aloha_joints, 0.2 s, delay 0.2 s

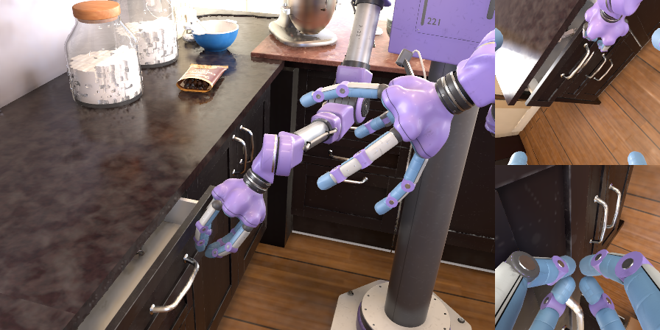R joints 22 -5 77 -5 -84 -40, 730 -315 796, 46 -38 -80, 42 89 -18, 14, tips 0 -17 179, 17 0 178, 0 17 179, -17 0 179. L joints 51 -8 75 89 -130 78, 731 -5 1137, 17 -73 -67, -98 -16 -7, 195, tips 0 110 179, 110 0 179, 0 -110 179, -110 0 179. Camera 1448 279 1555, -71 -48 -51, -56 83 0
[0.882, -0.137, 1.317, 1.549, -2.274, 1.366, 1.00, 0.000, 0.110, 0.179, 0.110, 0.000, 0.179, 0.000, -0.110, 0.179, -0.110, 0.000, 0.179, 0.380, -0.089, 1.338, -0.087, -1.460, -0.701, 0.07, 0.000, -0.017, 0.179, 0.017, 0.000, 0.178, 0.000, 0.017, 0.179, -0.017, 0.000, 0.179]

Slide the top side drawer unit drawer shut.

[0.882, -0.137, 1.316, 1.548, -2.274, 1.366, 1.00, 0.000, 0.110, 0.179, 0.110, 0.000, 0.179, 0.000, -0.110, 0.179, -0.110, 0.000, 0.179, 0.338, -0.087, 1.281, -0.429, -1.220, -0.709, 0.08, 0.000, -0.018, 0.180, 0.017, 0.000, 0.179, 0.000, 0.017, 0.179, -0.017, 0.000, 0.179]
